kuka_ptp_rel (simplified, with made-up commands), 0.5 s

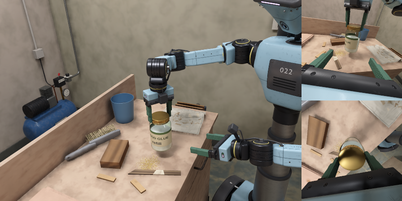R joints 82 45 -68 83 -98 104 142, 519 -303 201, 0 0 -100, -96 28 0, 75. L joints 67 24 -87 87 -41 17 -79, 489 -112 147, 16 -96 -22, -99 -14 -9, 110. Torso joints 313. Camera 1106 326 712, -58 -67 -45, -73 68 -6

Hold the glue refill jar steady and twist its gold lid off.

R: PTP_REL {A1 0.62, A2 -6.71, A3 -0.51, A4 0.38, A5 -0.18, A6 0.59, A7 7.01}
R: GRIP(65.7)
L: PTP_REL {A1 -6.53, A2 -4.32, A3 4.22, A4 -3.58, A5 0.90, A6 -4.78, A7 -1.74}
